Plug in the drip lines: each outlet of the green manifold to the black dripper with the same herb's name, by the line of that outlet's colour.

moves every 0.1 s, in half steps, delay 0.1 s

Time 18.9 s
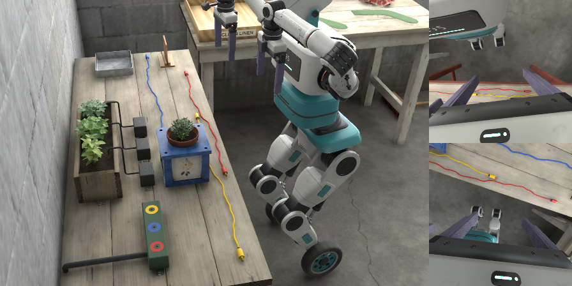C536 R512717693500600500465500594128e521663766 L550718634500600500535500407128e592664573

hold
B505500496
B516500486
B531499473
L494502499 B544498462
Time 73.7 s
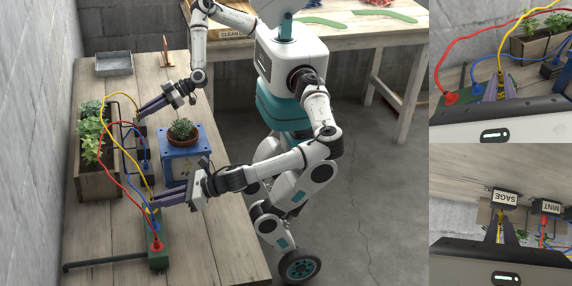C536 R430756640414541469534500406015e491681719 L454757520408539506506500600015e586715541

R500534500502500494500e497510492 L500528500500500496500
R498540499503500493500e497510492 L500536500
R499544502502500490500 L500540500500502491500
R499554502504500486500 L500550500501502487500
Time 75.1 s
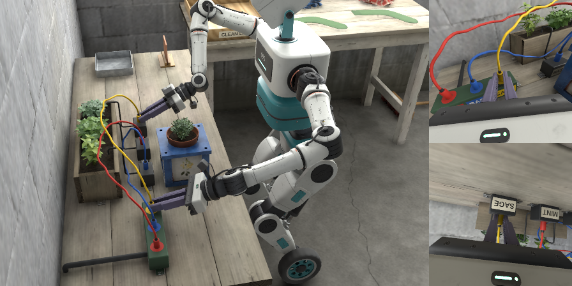C536 R431761641414542469534500406015e490685718 L454760521408539505506501600015e584716541

R496492498500500500500e504488500 L503494499500500500500
R496490498e502492501 L503490499500500500500
Re502494501
R496490500
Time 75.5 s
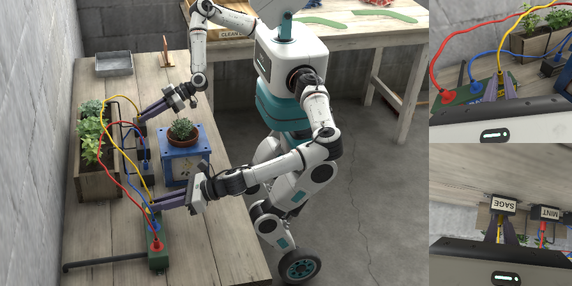C536 R431761641415543469534500406015e490683718 L454760520408539506506500600015e585716541

hold
R496490500498500504520 L503492499501500503520
R496494500 L503494499
R496498500499500502500 L503498499500500500500
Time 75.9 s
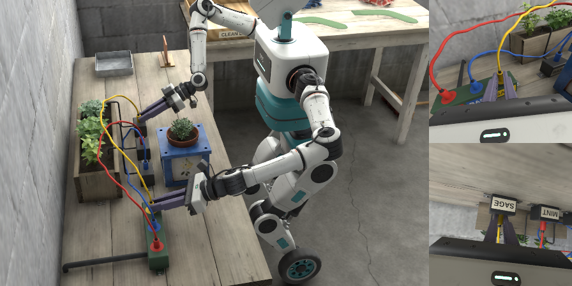C536 R431761641415543469534500406015e491683718 L454760520408539506507500600015e585716541

L503500499
hold
hold
R501502498
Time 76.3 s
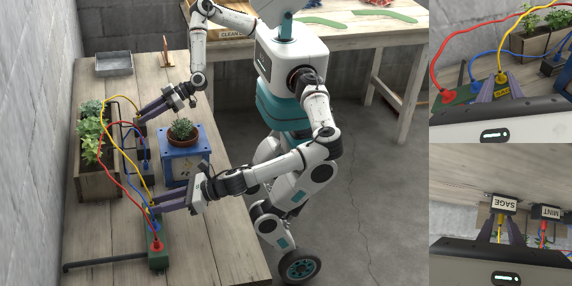C536 R430760641415542469534500406035e490683718 L454760520408539506506500600035e585716541

hold
R500502500
hold
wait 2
R517492507 L516492498
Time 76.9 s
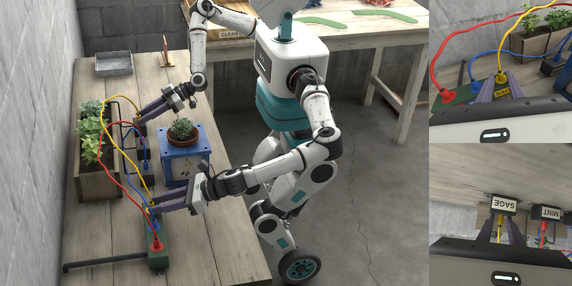C536 R430761640415542469534500406035e490684718 L454760520408539506507500600035e585716541

R535482515 L537484496
R552468527e514464519 L560472491
R565460541500500500540e520452528 L576464485500500500540
R573452558500500500540e525446543 L587454475500500500540
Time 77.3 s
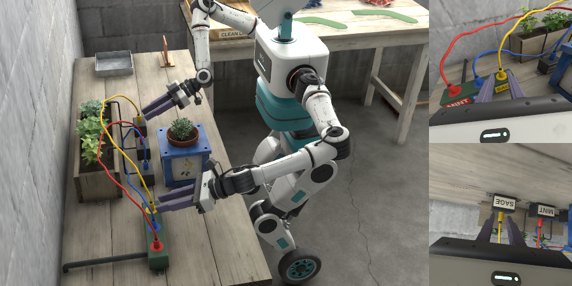C536 R437757644415542469534500406035e492679721 L462757519408539506506500600035e593716541

R570450570500502500540e528446556 L592452468500500500540
R560454567500502500540e530452557 L582456468500500500540
R547462557500500500540e528462551 L565464469500502500540
R533474540502500501540 L544474478500502500540e524512510
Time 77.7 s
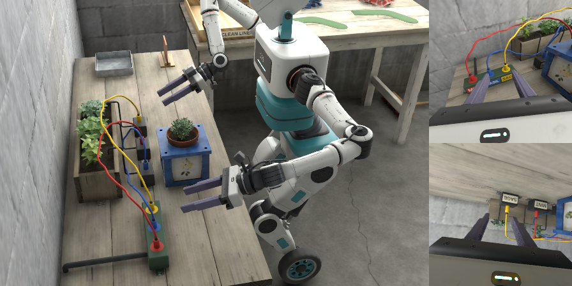C536 R452747657415542469534499406074e498668733 L481747513408539505506500600075e609718545

R519484526502502501540 L527484488500500500540
R510492511500502500540 L511494494500500500540
R503498503500500500540 L503500497500500500540
R500500500500500500532 L500500500500500500521
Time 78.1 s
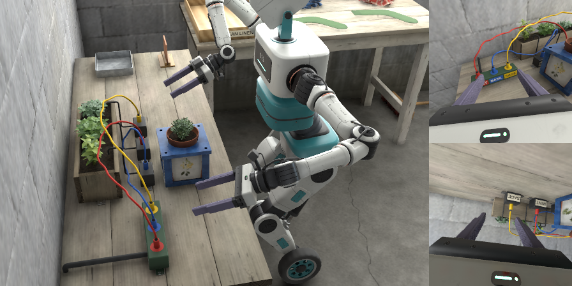C536 R457742664414541469534500406096e501663738 L488743509408539506506500600107e613720547

R498500499
hold
hold
hold
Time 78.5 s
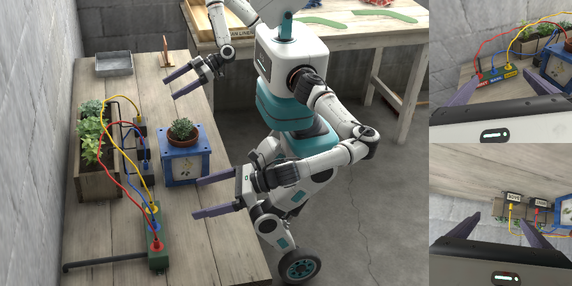C536 R457742664414541469534500406115e501663738 L488742509408539506506500600128e613720547

hold
hold
hold
hold
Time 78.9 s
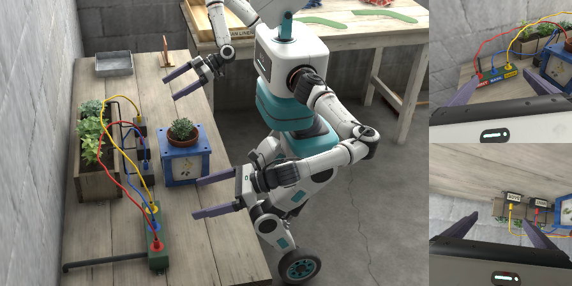C536 R457742664414541469534500406128e501663738 L488743509408539506506500600128e613720547

hold
hold
hold
hold
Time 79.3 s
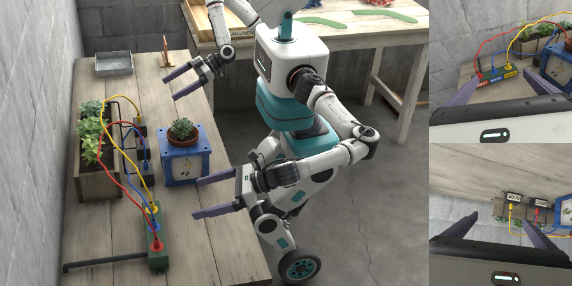C536 R457742664414541469534500406128e501664738 L488743509408539506506500600128e613720547

done
